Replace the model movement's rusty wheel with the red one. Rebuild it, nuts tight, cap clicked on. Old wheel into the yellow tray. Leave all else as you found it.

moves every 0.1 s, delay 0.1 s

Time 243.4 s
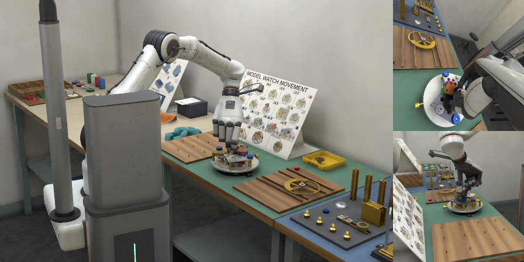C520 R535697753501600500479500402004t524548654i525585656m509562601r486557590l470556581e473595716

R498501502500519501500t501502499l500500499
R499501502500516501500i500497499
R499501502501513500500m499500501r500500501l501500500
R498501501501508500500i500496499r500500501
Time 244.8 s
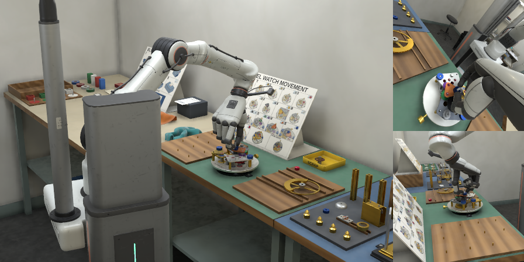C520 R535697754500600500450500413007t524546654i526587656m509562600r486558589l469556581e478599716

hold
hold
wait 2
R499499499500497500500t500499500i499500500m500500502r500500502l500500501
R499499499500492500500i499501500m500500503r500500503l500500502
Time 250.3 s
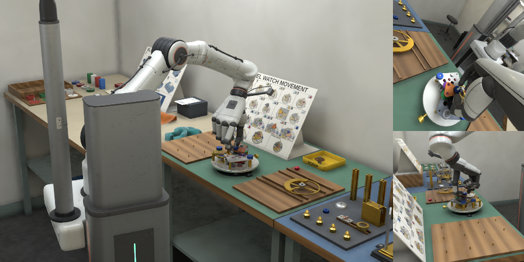C520 R535697754500600500451500413015t524541654i524593657m509562604r486557592l470555584e477599716

R499493499
R499483499m500500501r500500501
R502471498500499500500
R505463495500497500500
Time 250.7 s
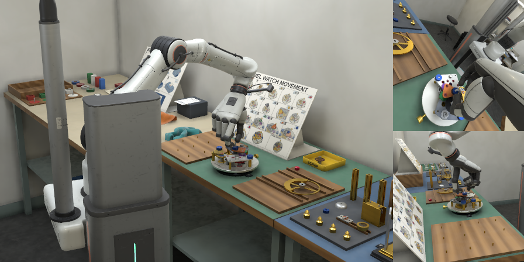C520 R535691754500600500451500413015t524541654i524593657m509561605r486557594l469556585e476597715

R517475483500488500500
R531496468500477500500
R539510459499471501500
R542512458499470500500
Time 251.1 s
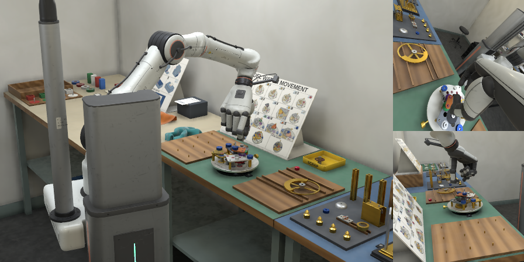C520 R547687742499600501479501402015t524541654i524593657m509561605r486557594l469556585e475592709

R542513458499470499500
R541513459500470499500
R540512459500470499500
R541512459500470498500
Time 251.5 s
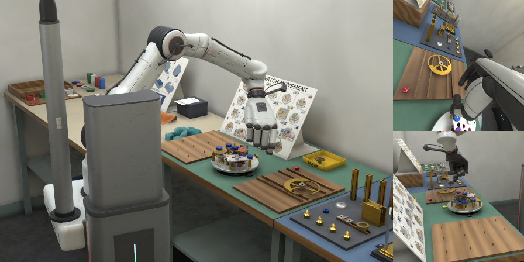C520 R565693724498600501524501403015t524541654i524593657m509561605r486557594l469556585e476587700

R541512459500470498500
R540512459500470498500
R538513461500472498500
R534513466500475498500
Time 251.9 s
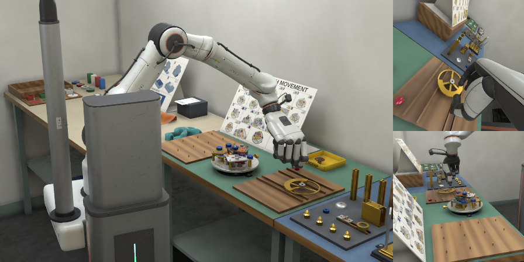C520 R583699706498600500564502423015t524541654i524593657m509561605r486557594l469556585e477584690

R523514476500483497500
R510516488500492497500
R502512498
R500505500
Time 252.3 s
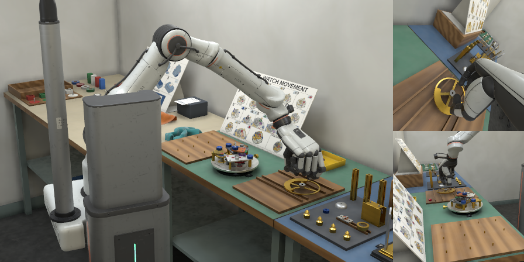C520 R590705700499600500576501435015t524541654i524593657m509561605r486557594l469556585e480585686

R499500500500500499500
hold
hold
R499504500
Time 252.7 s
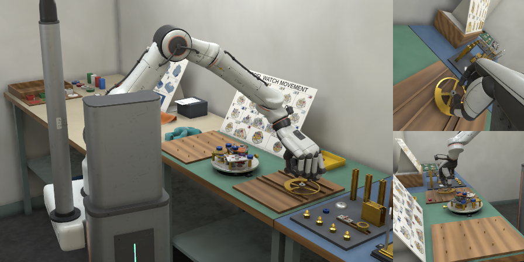C520 R590705700500600500576500435015t524541654i524593657m509561605r486557594l469556585e480585686

R499510500501500500500
R499514500
R499513500
R499509500
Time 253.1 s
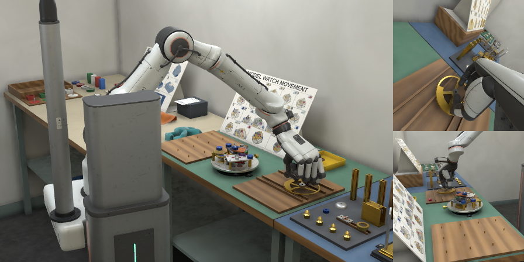C520 R590711700499600501576501435015t524541654i524593657m509561605r486557594l469556585e482587687

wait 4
R499499501
hold
hold
Rt500501500i500499500
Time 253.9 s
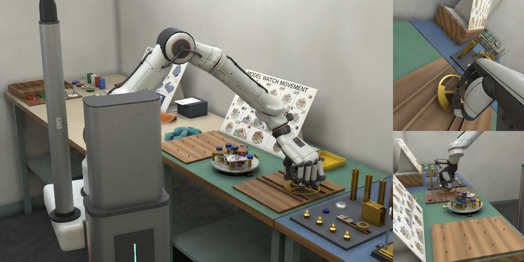C520 R590712700500600501576501435015t524541654i524593657m509561605r486557594l469556585e483587687

Rt500505500i500495500
hold
Ri500495500
Rt500502500i501495500
Ri501495500
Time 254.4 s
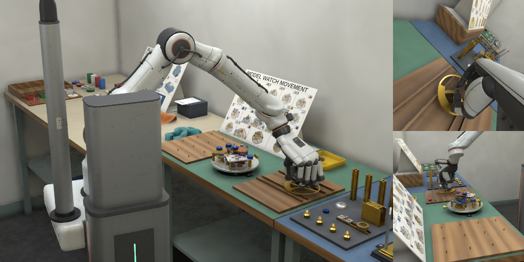C520 R590712700499600501576501435007t524546654i525587657m509561605r486557594l469556585e483587687

Rt500502500i501494500
Rt500503500i500494500
Rt500499500i500499499
Rt501503498i501496497m500500498r500500498l501500498
Rm500500496r500500496l501500497
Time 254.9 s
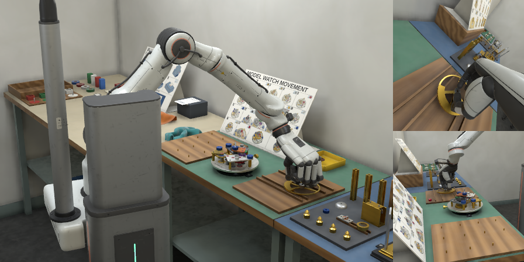C520 R590711700500600501576501435004t524546655i526583656m509561605r486557593l470556584e483587687

Rt501505499m500500496r500500496l501500496
R499498501t500505498i500496499m500500496r500500496l500500496
R499497501t500506498i500495499m500500496r500501496l500501497
R499497500t501506497i501494498m500500496l500501497
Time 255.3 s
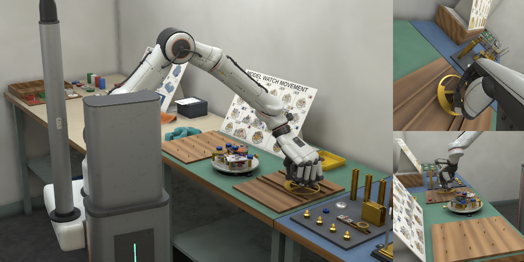C520 R590711700499600501576501435004t524547655i525582657m509562600r486557588l470556580e483587687

R499496500t501507497i501493497m500500496r500501497l501501497
R499496500t501508497m500500496r500501497l501501497
R498490501
R497482502500499500500t501510496i502492496m500501497r500501497l500501498
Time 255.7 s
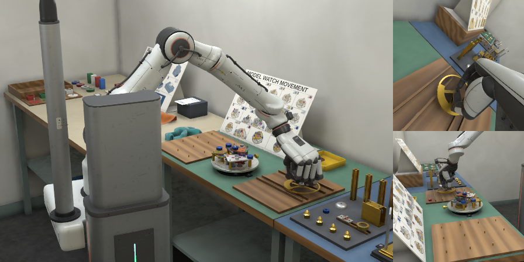C520 R590709700500600501576501435004t525547655i525582657m509562595r486558584l470558576e482586687

R491478509500494500500
R482481517500487500500t501511495i502490495m500501497r499501497l500501497
R475484523500483500500m500501497r499501497
R472486526500481500500
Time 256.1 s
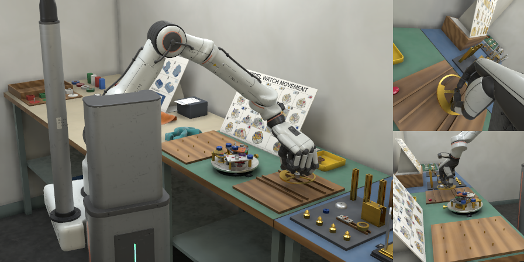C520 R583701706500600500586500448005t525547655i526582657m509563591r486559581l469559573e473579685

R471487527500481500500m500501498r500502498
R471487527500480501500
R472487527501480501500
R472487527501480501500
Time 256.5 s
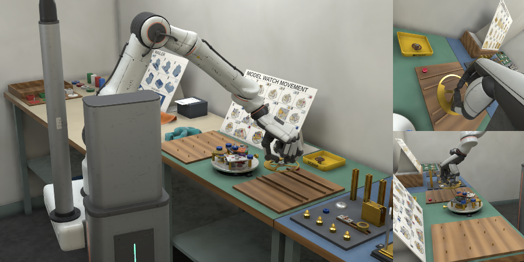C520 R572696718500600500597500476005t525547655i526582657m509564589r486561580l469559573e461573683

R471487527501480501500
R471487527501481501500
R471487527501481501500
R471487527501480501500
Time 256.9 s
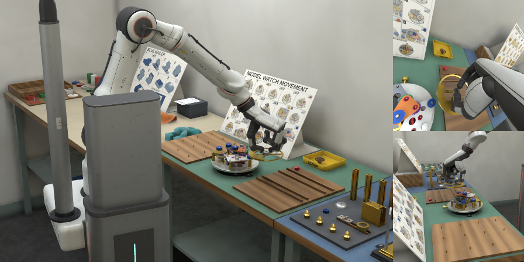C520 R559690730500600499600500505005t525547655i526582657m509564589r486561580l469559573e452569680

R472487527501480501500
R472488527501480501500
R472490527501480501500
R471491527501480501500
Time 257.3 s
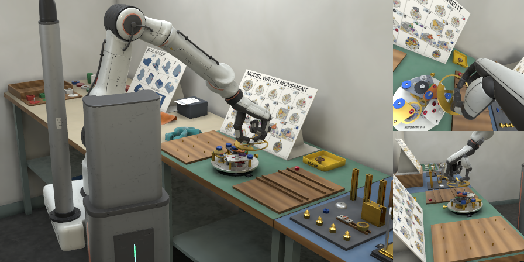C520 R548685742501600499594500535005t525547655i526582657m509564589r486561580l469559573e444567677

R473493525501481501500
R475496524501483501500
R483503517501488502500
R490512510501493502500
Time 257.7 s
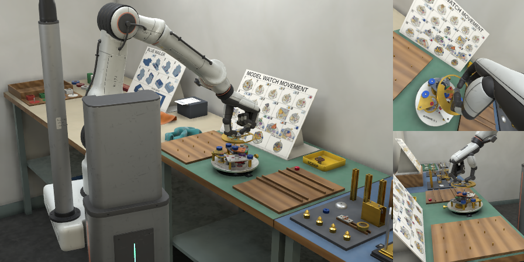C520 R538684752501600499582500557005t525547655i526582657m509564589r486561580l469559573e442567676

R496512504
hold
hold
R499499499500498501500
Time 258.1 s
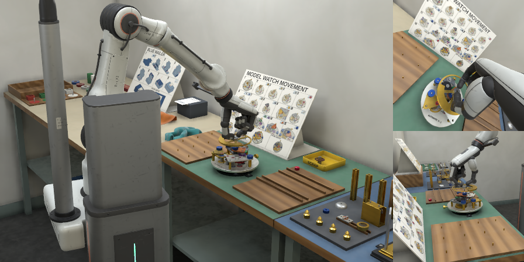C520 R537687753500600500581500558005t525547655i526582657m509564589r486561580l469559573e443567677

R500500500499497501500
R500500500499496501500
R499500501499496501500
hold
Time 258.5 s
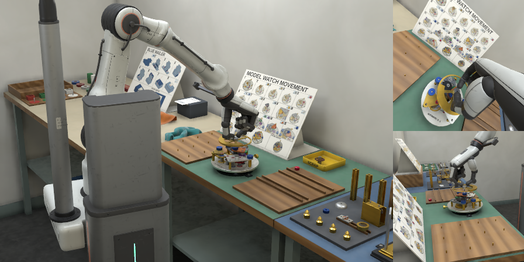C520 R537687753498600498578502563005t525547655i526582657m509564589r486561580l469559573e444567678

R499499500
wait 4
R499499499
hold
R500500499
hold
